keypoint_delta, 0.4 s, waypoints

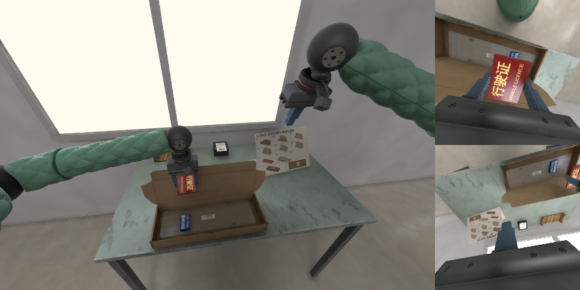R 227 211 456, -5 94 34, -99 1 -16, 0. L -129 482 454, 0 100 0, -98 0 -19, 70. Base. Camera 1650, 0 55 83, 100 0 0

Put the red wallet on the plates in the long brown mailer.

R500500500 L576628503504499502496499497 B500500500
